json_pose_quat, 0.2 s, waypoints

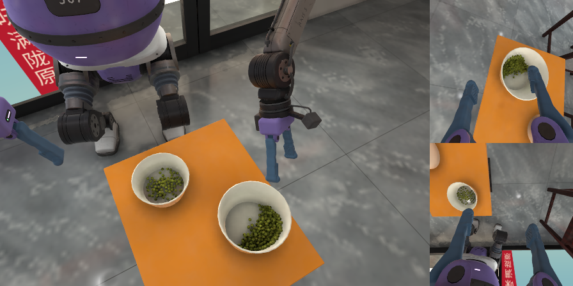R 562 -69 774, 0 0 -100, 0 -100 0, 100. L 576 402 616, 59 8 -80, 61 -70 38, 96. Camera 834 185 1159, -53 12 -84, 21 98 1
{"right": {"position": [0.562, -0.069, 0.774], "rotation": [0.000, -1.000, 0.000, 0.000], "gripper": 0.100}, "left": {"position": [0.576, 0.402, 0.616], "rotation": [0.086, 0.870, 0.380, 0.302], "gripper": 0.096}}

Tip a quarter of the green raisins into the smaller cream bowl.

{"left": {"position": [0.561, 0.421, 0.654], "rotation": [0.086, 0.870, 0.380, 0.301], "gripper": 0.100}}
